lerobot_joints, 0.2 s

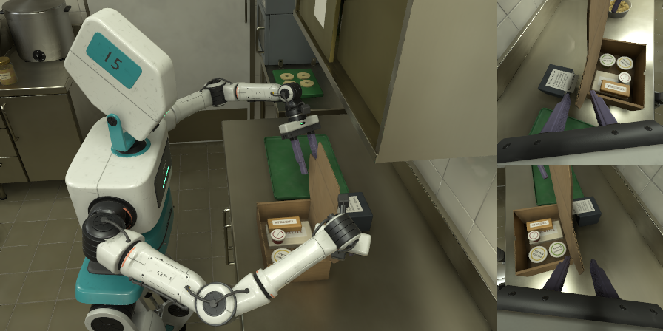R joints 77 29 -50 65 -91 89 -42, 625 -136 1037, 17 55 -82, 96 -29 0, 48. L joints 84 53 -70 87 -79 74 -27, 580 213 1036, 29 -49 -82, -86 -51 0, 48. Torso joints 358. Base. Camera 399 -917 1916, -2 79 -61, 100 2 0
{"right_j1.pos": 77.5, "right_j2.pos": 29.5, "right_j3.pos": -50.3, "right_j4.pos": 64.6, "right_j5.pos": -91.3, "right_j6.pos": 88.9, "right_j7.pos": -42.4, "right_grip.pos": 37, "left_j1.pos": 84.4, "left_j2.pos": 53.3, "left_j3.pos": -69.7, "left_j4.pos": 87.0, "left_j5.pos": -78.8, "left_j6.pos": 74.3, "left_j7.pos": -26.6, "left_grip.pos": 38, "t1.pos": 357.5, "forward.pos": 0.0, "left.pos": 0.0, "turn_left.pos": 0.0}

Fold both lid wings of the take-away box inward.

{"right_j1.pos": 76.7, "right_j2.pos": 29.6, "right_j3.pos": -50.4, "right_j4.pos": 65.6, "right_j5.pos": -91.4, "right_j6.pos": 88.3, "right_j7.pos": -42.1, "right_grip.pos": 11, "left_j1.pos": 83.9, "left_j2.pos": 53.3, "left_j3.pos": -69.9, "left_j4.pos": 87.8, "left_j5.pos": -79.4, "left_j6.pos": 73.4, "left_j7.pos": -25.7, "left_grip.pos": 12, "t1.pos": 357.6, "forward.pos": -0.3, "left.pos": 0.0, "turn_left.pos": 0.0}
